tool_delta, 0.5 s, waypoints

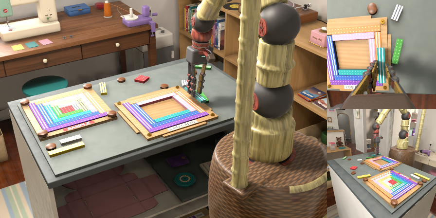R 100 834 1597, -9 100 -1, 88 9 47, 24. Base. Camera 920, -2 50 87, 100 3 0

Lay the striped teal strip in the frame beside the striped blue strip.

R526353514509503499494 B500500500
